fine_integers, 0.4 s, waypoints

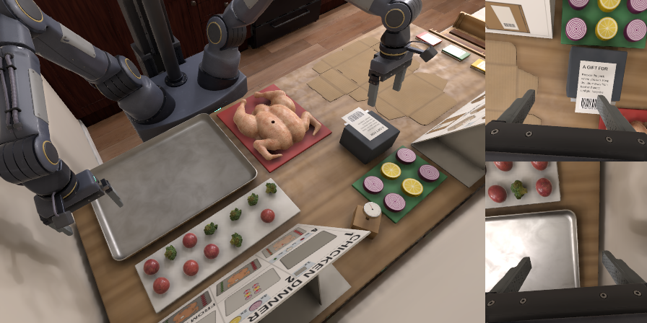R 460 -417 154, 0 0 -100, 0 -100 0, 110. L 587 407 148, 19 0 -98, 0 -100 0, 95. Base. Camera 905 -255 742, -51 28 -82, 56 83 -7
46007,-41673,15369,31409,3,-22,11000,58666,40701,14848,31231,14,3038,9493,0,0,0

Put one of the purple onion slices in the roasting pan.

46013,-41687,15359,31407,3,-29,11000,69988,39545,9261,31010,-20,5043,9043,1,7,-1
